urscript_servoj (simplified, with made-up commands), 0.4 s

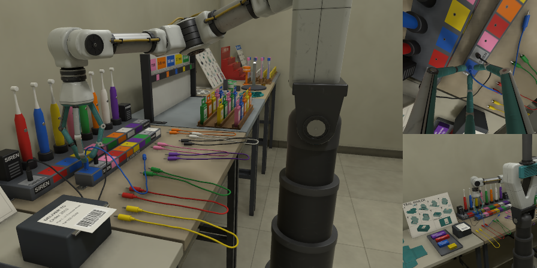R joints 67 22 -82 94 68 -90 -109, 575 -15 77, 0 0 -100, -100 1 0, 22, tips 0 -17 200, 15 9 200, -15 9 200. Torso joints 433. Base. Camera 45 644 391, 28 -91 -31, -96 -29 -1
servoj([1.1707, 0.3810, -1.4342, 1.6400, 1.1890, -1.5767, -1.8984])
rq_move(224)
set_thumb([0.000, -0.017, 0.200])
set_index([0.015, 0.009, 0.200])
set_middle([-0.015, 0.009, 0.200])
set_torso([0.433])
set_base([0.000, 0.000, 0.0000])

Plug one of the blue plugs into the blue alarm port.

servoj([1.1746, 0.3817, -1.4299, 1.6439, 1.1953, -1.5825, -1.8969])
rq_move(232)
set_thumb([0.000, -0.014, 0.200])
set_index([0.011, 0.006, 0.200])
set_middle([-0.012, 0.007, 0.200])
set_base([0.000, 0.000, 0.0001])
